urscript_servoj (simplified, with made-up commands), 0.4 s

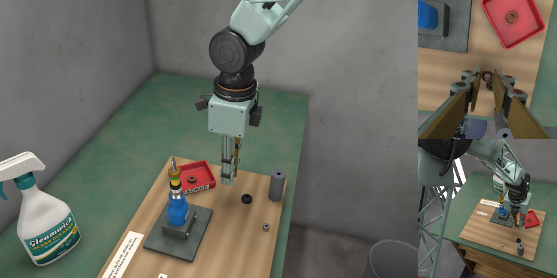R joints 13 33 113 0 32 -13, 707 -150 127, 1 0 -100, 0 -100 0, 21. Torso joints 148. Camera 555 454 727, 25 -74 -62, -95 -32 0
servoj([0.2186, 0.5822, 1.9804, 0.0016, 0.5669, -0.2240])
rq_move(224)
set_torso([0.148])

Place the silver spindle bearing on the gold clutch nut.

servoj([0.1807, 0.4870, 1.8815, 0.0024, 0.7728, -0.1866])
rq_move(254)
